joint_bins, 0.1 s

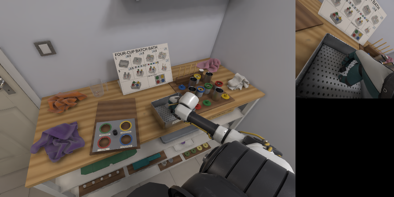R joints -13 49 98 24 -48 40, 409 -514 37, 5 -1 -100, 92 -39 5, 35, tips 15 20 124, 23 69 126, 6 69 126, -10 40 62, -21 39 57. Torso joints 449. Base. Head -37 45. Camera 55 -55 695, 57 -43 -70, -60 -80 0

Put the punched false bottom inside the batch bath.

121 144 140 135 127 137 75 128 132 128 128 126 128 128 127 128 128 128 128 128 128 128 128 128 128 128 128 128
